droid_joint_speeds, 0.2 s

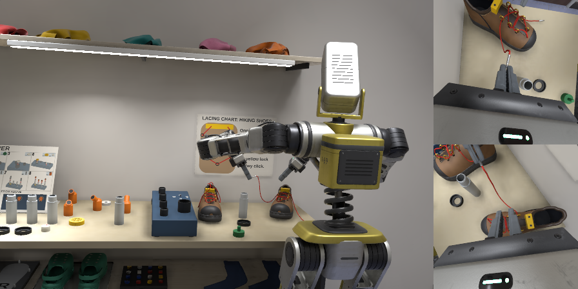R joints 56 23 -58 97 60 -71 -9, 499 25 175, 29 54 -79, 92 -38 8, 13. L joints 70 43 -68 75 103 -81 -70, 519 177 172, -5 -52 -85, -99 14 -2, 2. Torso joints 454. Base. Camera -1270 656 554, 98 -17 -13, -17 -98 6

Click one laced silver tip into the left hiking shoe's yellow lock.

[-0.14, 0.07, 0.08, 0.07, -0.06, 0.35, -0.15, 0.88, -0.21, -0.35, 0.20, -0.45, 0.33, 0.04, -0.67, 1.00, 0.000, 0.000, 0.000, 0.00]
